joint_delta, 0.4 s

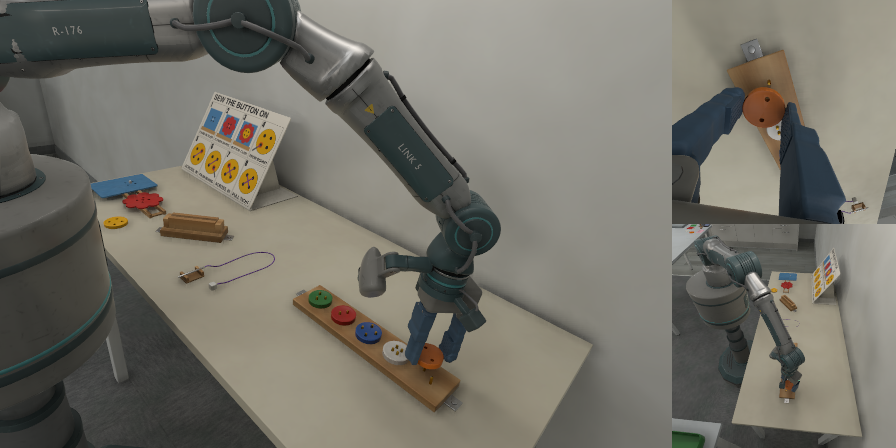R joints 61 74 59 -2 53 -103, 358 -593 62, -8 9 -99, -68 72 12, 49. Torso joints 338. Base. Camera -160 -710 552, 77 44 -46, 53 -84 9

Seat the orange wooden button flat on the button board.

R508522478497498493492 B500500500
